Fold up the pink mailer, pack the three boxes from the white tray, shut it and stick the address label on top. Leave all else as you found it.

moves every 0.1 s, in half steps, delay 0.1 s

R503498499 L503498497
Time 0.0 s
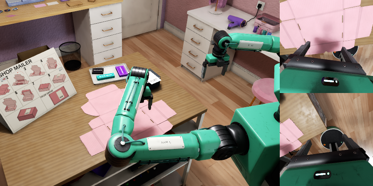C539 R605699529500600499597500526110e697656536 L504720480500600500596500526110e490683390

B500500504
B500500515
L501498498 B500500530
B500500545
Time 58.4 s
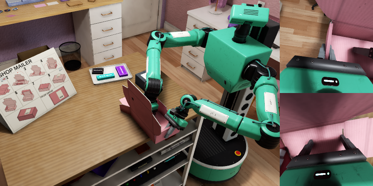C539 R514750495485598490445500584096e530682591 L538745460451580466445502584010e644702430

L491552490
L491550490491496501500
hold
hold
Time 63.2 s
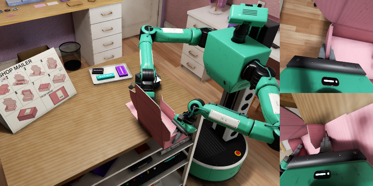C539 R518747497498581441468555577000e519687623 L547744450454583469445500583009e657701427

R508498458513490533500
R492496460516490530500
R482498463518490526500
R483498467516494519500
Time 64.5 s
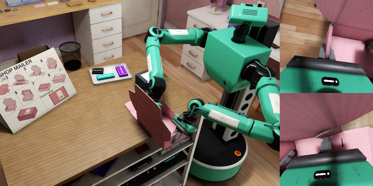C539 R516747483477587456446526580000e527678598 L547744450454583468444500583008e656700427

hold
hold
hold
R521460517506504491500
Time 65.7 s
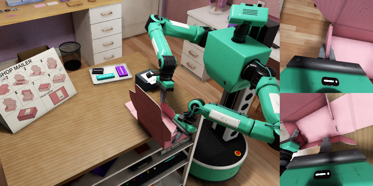C539 R539724504497597475462522590000e528663608 L547744450454583469444500583008e657700427

R557526589517508479500e486506546
R541556572517508479500
R520582553517508479500
R497598535515508478500
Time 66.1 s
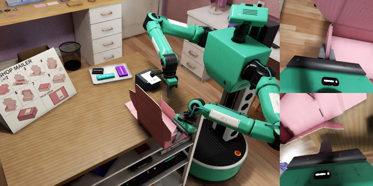C539 R549732520511598486470517594000e525664617 L548744450454583469444500583008e657700427

R475594525514508480500
R451558526
R433520528503502497500e491520522
R430498515500500500500e496506516
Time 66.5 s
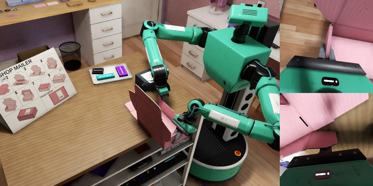C539 R541748525521598493476512596000e521677619 L547744450454583469444500583008e657700427

R435496496 L502496505
R448498469
R463498447 L501498503501502503500
R471498431
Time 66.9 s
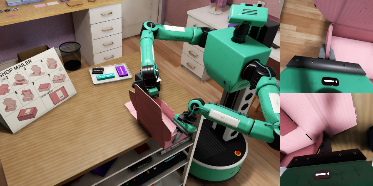C539 R528748522522597493476512596000e520679619 L547744450454583468443500582008e657700427

R477498427
R500498434
R528500446 L500496504500502500500
R547498463
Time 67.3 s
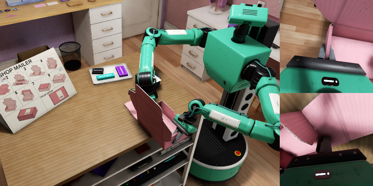C539 R526748507521597494476511596000e524682604 L548744450454583469444500583008e657700427

R555498474
R556496479e513492473
R553498480
R546498488
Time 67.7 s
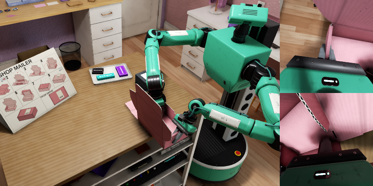C539 R537748501521598493476512596000e527681597 L548744450453583469445500583008e657700427

R536498497
R519498501
hold
hold
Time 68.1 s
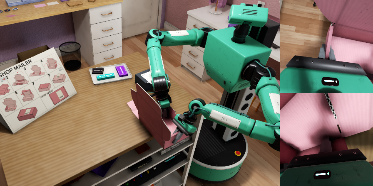C539 R543748499521598493476512596000e528680595 L548744451453583470446500584009e657700427

hold
R484456498493502497500
R465416495487502495500
R454396501483502493500
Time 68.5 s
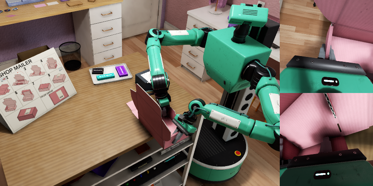C539 R540743498522597490477515596000e528679596 L548744450453583469445500584009e657700427

R456404515483502493500
R447422537483502493500e483480555 L501498503500498500500
R437448563485502494500
R430472580485502494500
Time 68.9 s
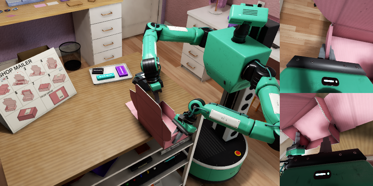C539 R530725503526594478479527594000e525674606 L548744450454583469444500583008e657700427

R430486584483502495500 L499496502
R432498585483502495500 L502496501505500504500
R432506585485502494500 L503496499509500506500
R435518584485500494500e490536586 L504496500509500506500
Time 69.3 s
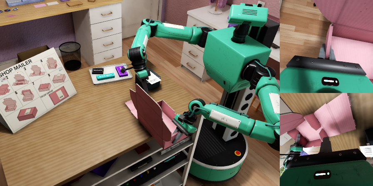C539 R514723520529590466482540590000e519678627 L548744450453583470444498583008e658700427

R438530581485500494500e495538584 L502496501508500507500
R447552574485502494500 L502498501510500508500
R461572562485502494500 L502498501510500506500
R480590535483502493500
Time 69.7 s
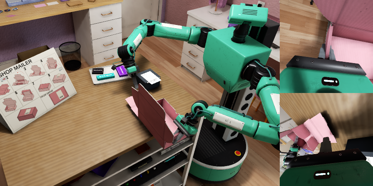C539 R502731537532584456485550585000e518686646 L548744450449582476444489582008e661701427

R498590510484502496500
R504558500490502498500
L502496501
R502498501500500500500
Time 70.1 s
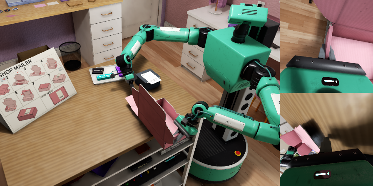C539 R500746539534579448487558580000e518699653 L548744450448583477444488582008e662701426

hold
R506498496498500499500
R518502475488500493500
R529502458480500486500e498526482
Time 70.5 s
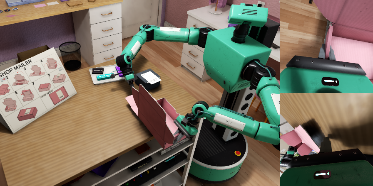C539 R501746538535578447488559579000e518699653 L548744450448582477444488582008e662701426

R521480468485502490500e498512484
R511450489493502495513e498490493
R510434497497502497500 L503496503496500499500
R513436494496502494534 L502498505493500497500
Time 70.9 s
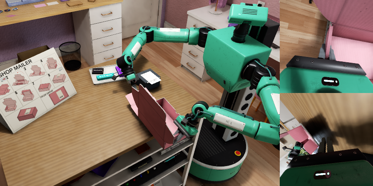C539 R505740532539570441493567574013e518701652 L548744450448582477444488582008e662701426

R524450484493504491500 L500500504491500494500
R532460474490504487529 L499498504490500494500
R542474463490504487500 L499498504490500494500
R549486453490502492512 L500500504490500494500
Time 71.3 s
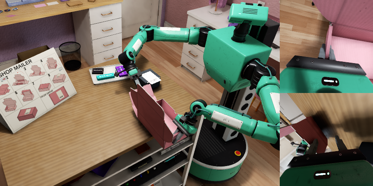C539 R510731528543564436500571570062e518699651 L548744450451583472444495583008e660700427

R555492438e495502453
R556494429500498500497e494486438
R552500428506498507500 L502494501500500500500
R546508432510498513493
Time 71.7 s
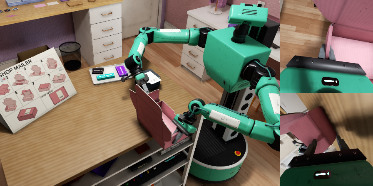C539 R521729514544561435501573569069e517699643 L548744450454583469444500583008e657701427

R538514442513496516500 L500496504
R527518453514492518500
R514516471515488523500
R504518491518486526497
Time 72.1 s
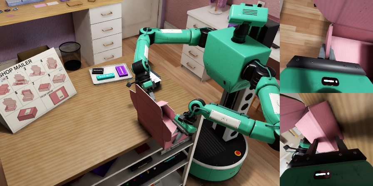C539 R528733502538572443490565575062e518693628 L548744450454583469444500583008e657701427

R496516500521488530500
R496516500520488531496
R494514498519488533500
R493516495517488533494e516458453
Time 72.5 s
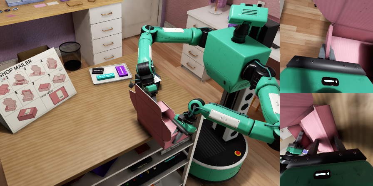C539 R527736501526586457470550581055e520685619 L548744450454583468444501583008e657701427

R491516496517488533500
R489520496517488533493
R489524496519490533500 L500496506
R490524494519490533493
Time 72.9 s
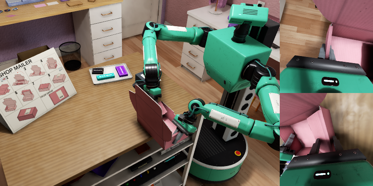C539 R525738500507595469453530583044e523676610 L548744450454582467443502582009e657700427

R489524496517494533500
R490520494515496534494
R487516499512498535495
R487516499508500533492
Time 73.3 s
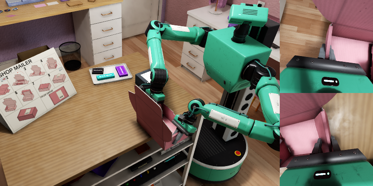C539 R523742499485597483445506583033e528669601 L548744449454582466443502582009e657700427

R484514502500500532500
R481512503493500529480
R480510501482500523500
R481512499476500518491
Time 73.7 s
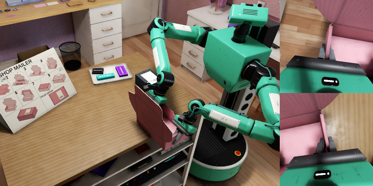C539 R519743499464591481444495583016e532664598 L548744449455582466442502582009e657700427

R485512500483502511492
R491512501494502504494
R493512502499502502495
R493512502501504503495
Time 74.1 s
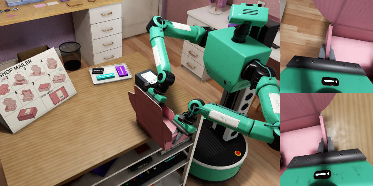C539 R518743499460587471443501582009e530663602 L548744449455583466442502582009e656700427

hold
hold
R489524500499506514508
R484538498494506526500
R482550497494506526500e511510466
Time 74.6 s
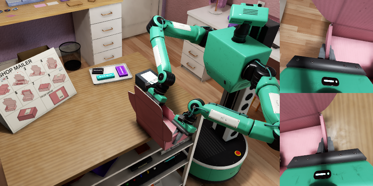C539 R518743499456585469443500582010e530663602 L548744449455583466442502582009e656700427

R487548499497504514508
R490544503503506508500
R488546502503506508500
R488544502503506510500
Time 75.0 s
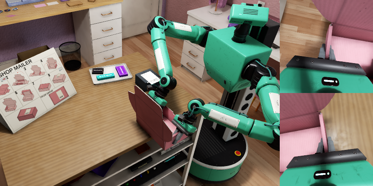C539 R516747499451580467442498582011e531663600 L548744449455583466442502582009e656700427

hold
hold
R488542502503506510510
R488540504506506513509
